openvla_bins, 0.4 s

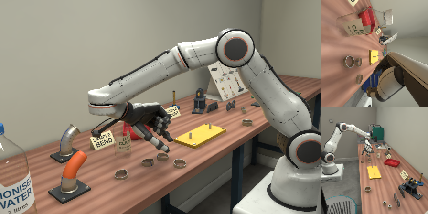R 21 128 1040, 72 68 10, 19 -34 92, 34, tips 21 29 177, 21 105 178, 9 62 105, -14 57 94, -31 55 85. Base. Camera 525, -4 -96 -29

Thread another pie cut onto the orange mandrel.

157 157 144 114 175 121 63 128 128 128 128 128 128 128 128 128 128 128 128 128 128 128 128 128 128
